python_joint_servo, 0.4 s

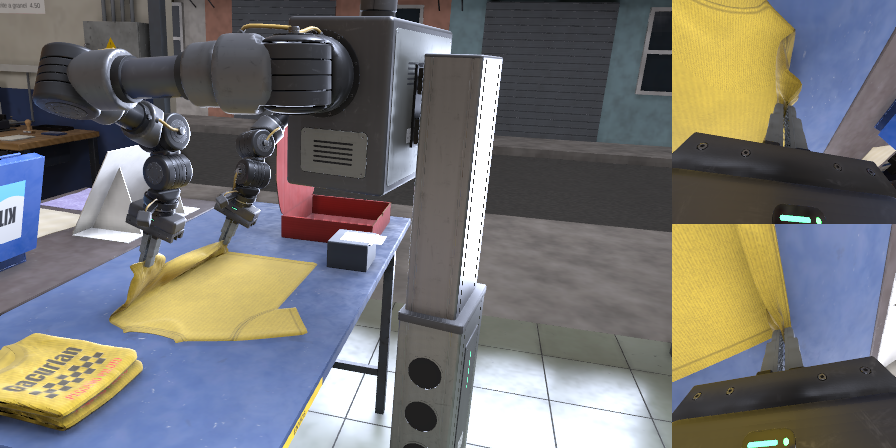R joints 83 29 -124 100 -39 -32 -126, 554 -212 847, 40 7 -92, 90 14 40, 4. L joints 88 15 -116 108 -68 -27 101, 502 134 906, 30 5 -95, 94 15 30, 5. Torso joints 825. Base. Camera -332 968 1331, 40 -87 -28, -90 -43 4
right.servo_j([1.453, 0.513, -2.167, 1.745, -0.688, -0.553, -2.198])
right.gripper.move(0.004)
left.servo_j([1.535, 0.255, -2.029, 1.876, -1.194, -0.473, 1.771])
left.gripper.move(0.005)
torso.move(0.825)
base.move(0.000, 0.000, 0.000)

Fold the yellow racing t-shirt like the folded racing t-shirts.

right.servo_j([1.452, 0.514, -2.169, 1.752, -0.686, -0.567, -2.197])
right.gripper.move(0.006)
left.servo_j([1.534, 0.254, -2.030, 1.886, -1.196, -0.481, 1.781])
left.gripper.move(0.007)
